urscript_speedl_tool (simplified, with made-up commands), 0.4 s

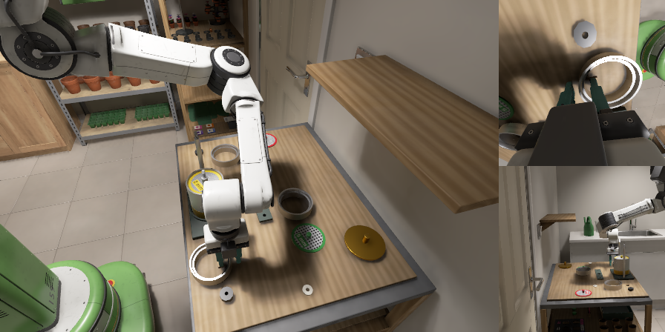R -62 622 341, 0 100 0, -98 0 -20, 32. Base. Camera 658, -1 67 74, 100 2 0

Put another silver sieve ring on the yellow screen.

speedl(in_tool([0.000, 0.000, 0.005, 0.00, 0.00, 0.00]), a=5)
rq_move(254)
set_base([0.000, 0.000, 0.000])
